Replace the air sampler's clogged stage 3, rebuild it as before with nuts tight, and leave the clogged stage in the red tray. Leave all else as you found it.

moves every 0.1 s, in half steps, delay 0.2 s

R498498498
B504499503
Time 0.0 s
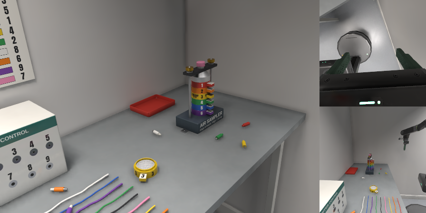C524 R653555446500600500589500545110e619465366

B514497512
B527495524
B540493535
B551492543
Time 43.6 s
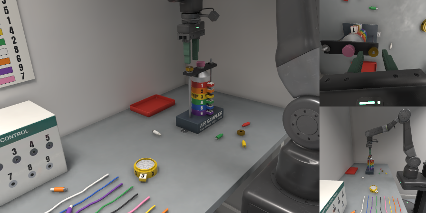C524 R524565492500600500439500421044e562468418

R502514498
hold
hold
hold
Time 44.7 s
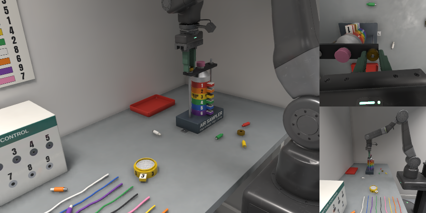C524 R524570492500600500438500422027e561469419

hold
R500500498500476500500
R500500498500432500500
R500498498500398500500
R500498498500388500500
R500498498500388500500
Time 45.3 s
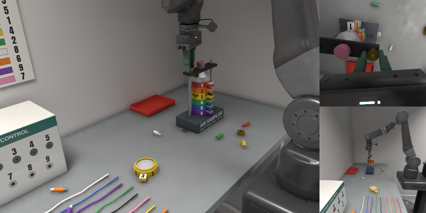C524 R524570492500600500466500406027e561469419

R500496498500388500500
R500496498500388500500
R500496498500388500500
R500494500500388500500
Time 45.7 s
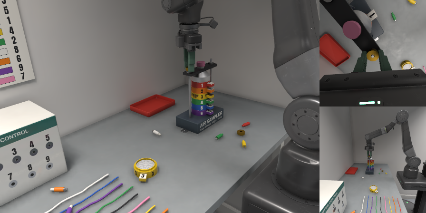C524 R524570492500600500547500412027e561469419

R500494500500388500500
R500494500500388500500
R500494500500388500500
R500494500500388500500
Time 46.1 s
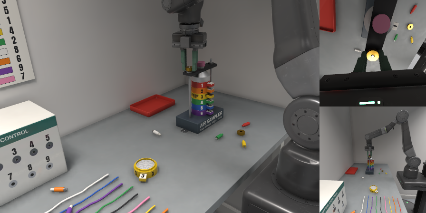C524 R524570492500600500597500476027e561469419

R500494500500388500500
R500494500500388500500
R498494500500388500500
R498494500500388500500
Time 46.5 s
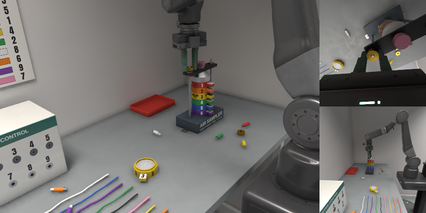C524 R524570492500600500583500556027e561469419

R498494500500388500500
R498494500500388502500
R498494500500388502500
R498494500500388502500
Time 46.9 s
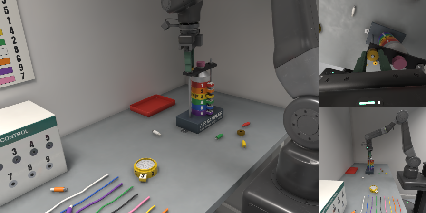C524 R524570492501600500515500599027e561469419

R498494498500388500500
R498494498500388500500
R498494498500388502500
R498494498500388502500
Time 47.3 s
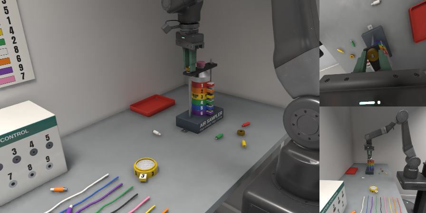C524 R524570492501600500437500577027e561469419

R498494498500388500500
R498494498500388500500
R498494498500388500500
R500494498500412500500
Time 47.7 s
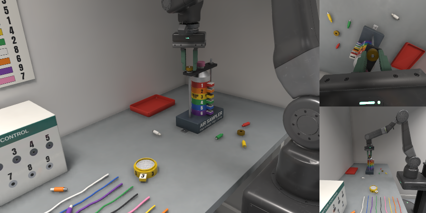C524 R524570492500600500400500505027e561469419

R500494498500458500500
hold
R500494498500498500500
hold
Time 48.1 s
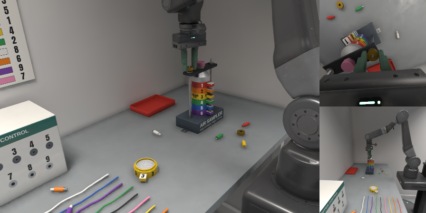C524 R524570492500600500410500457027e561469419

hold
R500494498500500500511
hold
hold
hold
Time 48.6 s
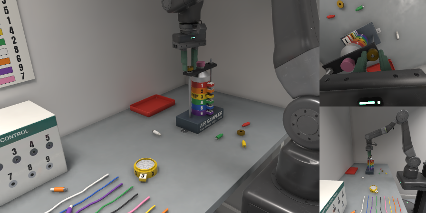C524 R524570492500600500410500456027e561469419

hold
hold
R500500498500526500500
R500500498500570500500
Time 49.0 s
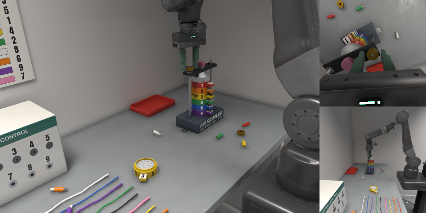C524 R524569492500600501410500456038e562469419

R502500498500600500500
R502500496500610500500
R502500496500612500500
R500498498500612500500
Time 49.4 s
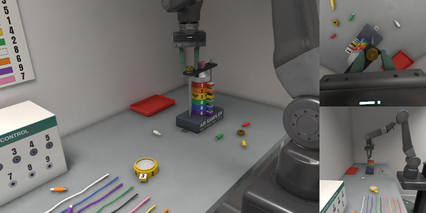C524 R524570492500600500402500519038e561469419

R500498498500612500500
R500498498500612500500
R502500498500612500500
R502500498500612500500
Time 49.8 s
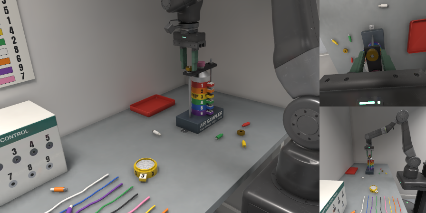C524 R523570492500600500448500585038e561469419

R502500498500612500500
R500498498500612500500
R500498498500612500500
R500498498500612500500
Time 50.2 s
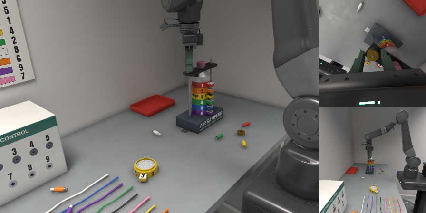C524 R524570492500600500529500596038e561469419

R500500498500612500500
R500500498500612500500
R502500498500612500500
R502498498500612500500
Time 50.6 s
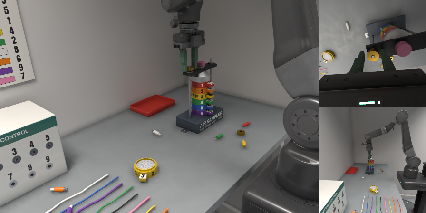C524 R523570492500600500590500543038e561469419

R500498498500610500500
R500498498500610500500
R500500498500612500500
R502500498500612500500
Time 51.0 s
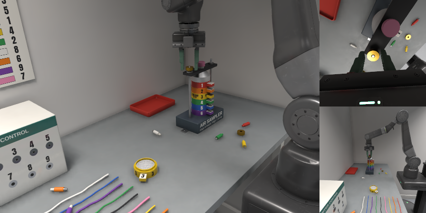C524 R523570492500600499593500463038e561469419

R502500498500612500500
R500498498500612500500
R500498498500612500500
R500498498502612500500
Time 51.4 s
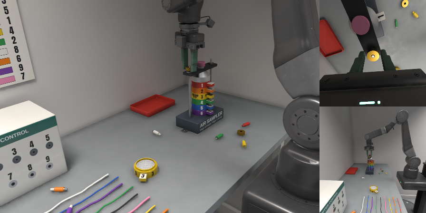C524 R524570492500600499534500406038e561469419

R502500498502612500500
R502500498500612500500
R502498498500586500500
R500498498500542500500
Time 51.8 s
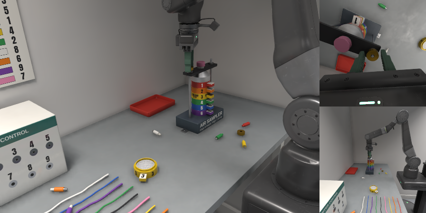C524 R524570492500600500453500412038e561469419

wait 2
R500498498500500500500
hold
R502500498500500500462
hold
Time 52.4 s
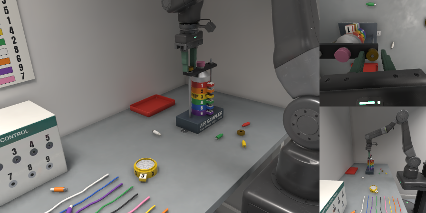C524 R523570492500600500437500422038e561469419

hold
R500498498
hold
hold
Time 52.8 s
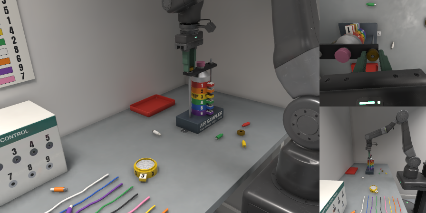C524 R524570492500600500438500422027e561469419

R500498498500474500500
R500498498500430500500
R500498498500400500500
R500496498500390500500
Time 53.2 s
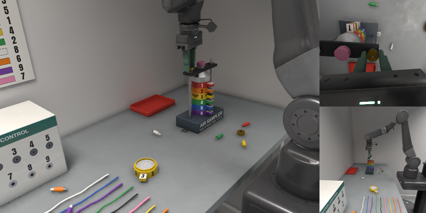C524 R524570492500600500450500414027e561469419

R500496498500388500500
R500496498500388500500
R500494498500388500500
R500494498500388500500
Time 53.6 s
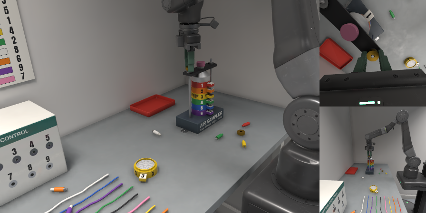C524 R524570492500600500538500408027e561469419

R500494500500388500500
R500494500500388500500
R500492500500388500500
R500492500500388500500
